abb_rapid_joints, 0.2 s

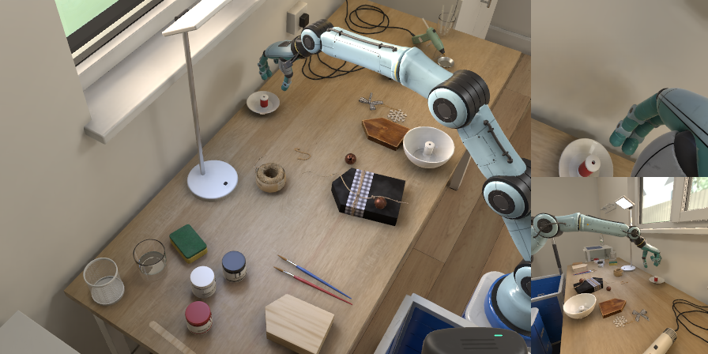R joints -77 41 3 59 3 36 -4, 441 907 150, 1 7 -100, 19 98 7, 54, tips 18 20 148, 28 91 149, 8 92 149, -12 48 78, -26 47 71. Camera -764 165 1346, 55 35 -76, 54 -84 0
MoveAbsJ [-76.6,40.7,2.7,59.4,3.1,36.1,-4.5], vmax, fine, tool0;
g_MoveTo 54.0;
Set_thumb [17.8,19.8,148.0];
Set_index [28.4,91.5,148.9];
Set_middle [7.7,91.7,149.0];
Set_ring [-11.7,47.7,78.2];
Set_little [-25.6,46.9,70.8];

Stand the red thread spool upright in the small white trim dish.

MoveAbsJ [-76.5,39.1,2.7,60.5,3.1,36.8,-4.6], vmax, fine, tool0;
g_MoveTo 54.3;
Set_thumb [18.0,19.5,148.0];
Set_index [28.3,92.1,148.9];
Set_middle [7.7,91.8,149.0];
Set_ring [-11.7,47.7,78.4];
Set_little [-25.0,47.2,70.5];
